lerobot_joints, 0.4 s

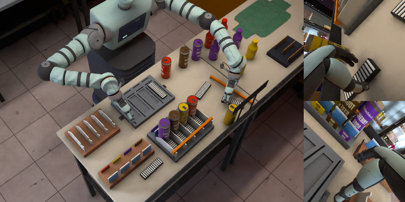R joints 39 98 -25 127 88 -71 73, 479 -341 81, 0 0 -100, 100 0 0, 81, tips 13 -10 103, 18 89 104, 3 90 105. L joints 95 37 -80 39 135 -61 -39, 729 140 35, 16 8 -98, -43 90 0, 49, tips 13 -8 105, 20 -70 106, 6 -70 106. Torso joints 176. Base. Camera 1232 -848 1511, -42 38 -82, 67 74 0
{"right_j1.pos": 38.7, "right_j2.pos": 98.3, "right_j3.pos": -24.8, "right_j4.pos": 126.8, "right_j5.pos": 87.7, "right_j6.pos": -70.7, "right_j7.pos": 72.8, "right_grip.pos": 100, "right_thumb_x.pos": 12.6, "right_thumb_y.pos": -10.3, "right_thumb_z.pos": 103.3, "right_index_x.pos": 17.8, "right_index_y.pos": 89.0, "right_index_z.pos": 104.3, "right_middle_x.pos": 3.4, "right_middle_y.pos": 89.6, "right_middle_z.pos": 105.3, "left_j1.pos": 95.3, "left_j2.pos": 37.2, "left_j3.pos": -79.6, "left_j4.pos": 39.2, "left_j5.pos": 134.9, "left_j6.pos": -61.3, "left_j7.pos": -39.2, "left_grip.pos": 61, "left_thumb_x.pos": 12.5, "left_thumb_y.pos": -8.3, "left_thumb_z.pos": 104.5, "left_index_x.pos": 19.9, "left_index_y.pos": -70.0, "left_index_z.pos": 105.7, "left_middle_x.pos": 5.7, "left_middle_y.pos": -70.2, "left_middle_z.pos": 105.6, "t1.pos": 176.1, "forward.pos": 0.0, "left.pos": 0.0, "turn_left.pos": 0.0}

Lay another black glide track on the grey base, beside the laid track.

{"right_j1.pos": 38.7, "right_j2.pos": 98.3, "right_j3.pos": -24.7, "right_j4.pos": 126.8, "right_j5.pos": 87.7, "right_j6.pos": -70.6, "right_j7.pos": 72.8, "right_grip.pos": 100, "right_thumb_x.pos": 12.6, "right_thumb_y.pos": -10.3, "right_thumb_z.pos": 103.3, "right_index_x.pos": 17.8, "right_index_y.pos": 89.0, "right_index_z.pos": 104.3, "right_middle_x.pos": 3.4, "right_middle_y.pos": 89.6, "right_middle_z.pos": 105.3, "left_j1.pos": 93.4, "left_j2.pos": 35.7, "left_j3.pos": -78.8, "left_j4.pos": 37.5, "left_j5.pos": 134.1, "left_j6.pos": -60.1, "left_j7.pos": -41.1, "left_grip.pos": 61, "left_thumb_x.pos": 12.6, "left_thumb_y.pos": -8.4, "left_thumb_z.pos": 104.5, "left_index_x.pos": 19.9, "left_index_y.pos": -70.2, "left_index_z.pos": 105.7, "left_middle_x.pos": 5.7, "left_middle_y.pos": -70.3, "left_middle_z.pos": 105.7, "t1.pos": 176.1, "forward.pos": 0.1, "left.pos": 0.1, "turn_left.pos": 0.0}
